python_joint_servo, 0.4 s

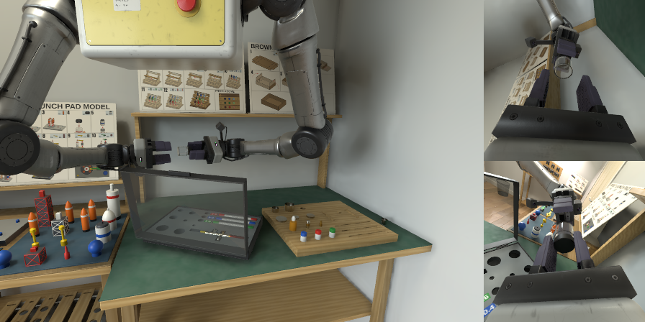R joints 20 23 -60 90 123 -65 -137, 295 44 261, -48 88 0, 70 38 61, 31. L joints -35 9 0 116 103 -57 137, 254 120 260, 48 -88 0, 47 26 -85, 47. Torso joints 766. Base. Camera -562 -199 422, 97 7 -22, 7 -100 2
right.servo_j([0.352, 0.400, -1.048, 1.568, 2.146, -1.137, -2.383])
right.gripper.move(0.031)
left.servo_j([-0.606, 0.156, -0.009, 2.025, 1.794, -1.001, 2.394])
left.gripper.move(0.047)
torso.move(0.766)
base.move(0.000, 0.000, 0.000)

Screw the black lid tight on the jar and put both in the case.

right.servo_j([0.349, 0.396, -1.049, 1.570, 2.140, -1.132, -2.381])
right.gripper.move(0.022)
